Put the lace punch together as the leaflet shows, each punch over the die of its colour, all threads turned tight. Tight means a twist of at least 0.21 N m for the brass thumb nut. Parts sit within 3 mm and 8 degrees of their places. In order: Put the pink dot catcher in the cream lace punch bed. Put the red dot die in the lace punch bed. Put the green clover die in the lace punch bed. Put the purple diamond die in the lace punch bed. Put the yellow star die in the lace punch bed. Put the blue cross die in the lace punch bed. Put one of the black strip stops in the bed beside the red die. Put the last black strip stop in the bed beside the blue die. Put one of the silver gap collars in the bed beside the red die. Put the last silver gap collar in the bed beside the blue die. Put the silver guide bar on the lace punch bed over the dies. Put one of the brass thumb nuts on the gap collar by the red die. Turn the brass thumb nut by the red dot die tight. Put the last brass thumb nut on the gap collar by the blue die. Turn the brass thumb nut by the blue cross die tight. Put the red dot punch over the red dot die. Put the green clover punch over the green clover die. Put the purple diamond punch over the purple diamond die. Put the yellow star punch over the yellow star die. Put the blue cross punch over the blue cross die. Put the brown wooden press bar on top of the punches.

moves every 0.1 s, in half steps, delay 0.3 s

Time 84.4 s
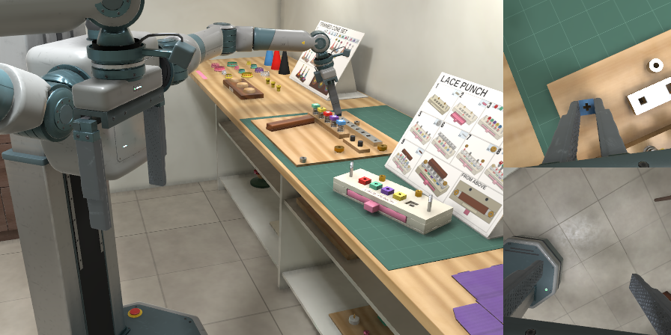C523 R461579409500600500465500406128e377520395 L581639713531595501503500400021e476571702

L499446479
L501434445500506500500
L504436408500512500500
L506450378500518500500e514502496
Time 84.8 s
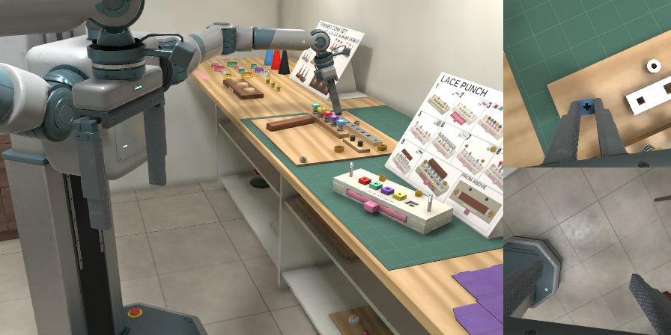C523 R461579409500600500465500406128e377520395 L581637712531595501503500400021e476571702

L506464366500520500500
L506480362498520501500
L506488359498520501500
L508492358498520501500
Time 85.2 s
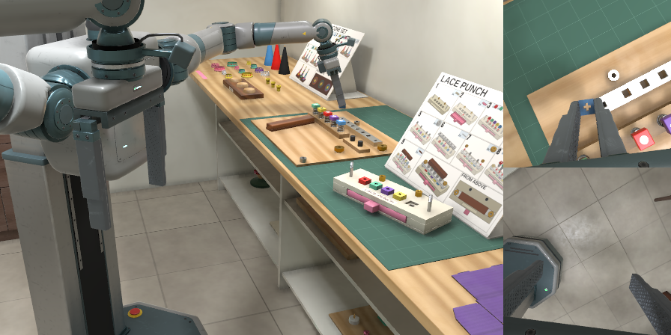C523 R461579409500600500465500406128e377520395 L582627696531595499496500400021e476570702

L506494359498520501500
L506496359498522501500
L506496359499522498500
L506494359499520498500e559490473
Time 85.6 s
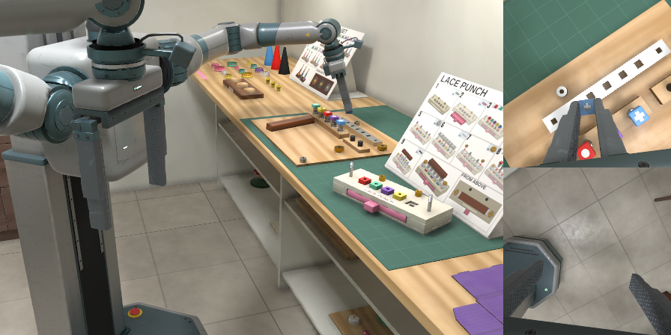C523 R461579409500600500465500406128e377520396 L584625672531595495484500401021e481570700

Re502494499 L506494359499520498500e564484467
L506494359498520501500
L508494358498520501500
L506494355500522500500
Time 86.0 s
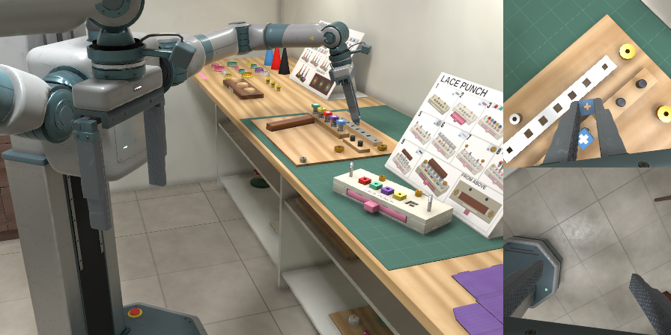C523 R461579409500600500465500406128e377520396 L585625648530595492472501404021e490569696

L506496359500520500500
L505496360499520498500
L505494360497520499500
L505494360497520499500
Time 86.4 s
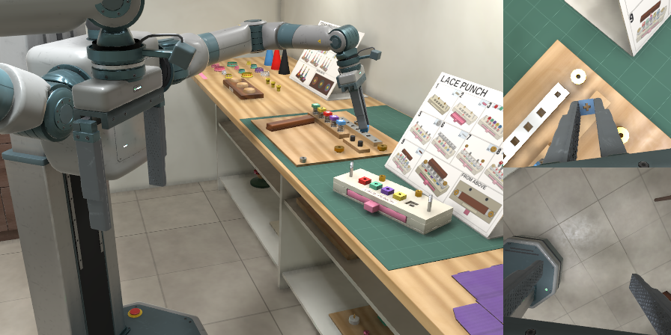C523 R461579409500600500465500406128e377519396 L587624623528595488460500408021e503566689

L506494359500522500500e581484421
L507496361500520500500
L506494359500520500500
L505494360499520498500
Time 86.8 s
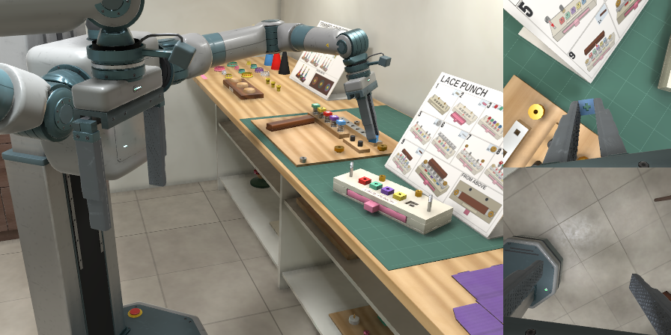C523 R461579409500600500465500406128e377519396 L588624599527595484449500414021e517565678

L505494360499520498500
L506496362499520498500e565490396
L506496362499520498500
L506496362499520498500
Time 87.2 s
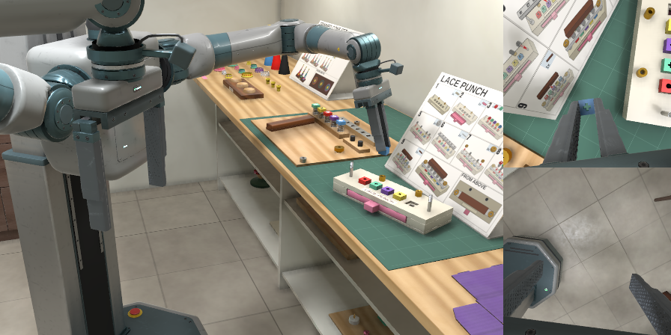C523 R461579409500600500465500406128e377519396 L590623574524595482439500421021e531563663

L506496362499520498500
L506500362497520499500
L505504365498520501500
L504512375500520500500e531504387
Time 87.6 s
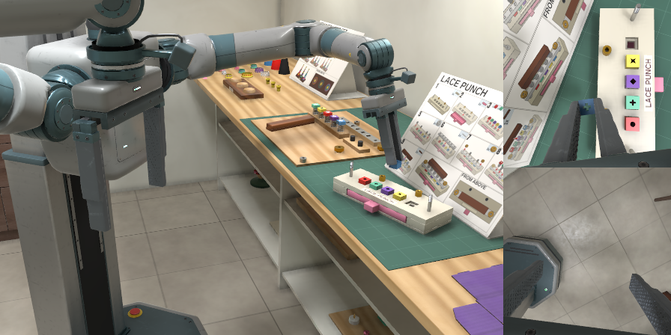C523 R461579409500600500465500406128e377519396 L591623550522595479430500429021e541561645

L505518391499516498500e524506398
L503522422499512498500
L502524454
L500516481
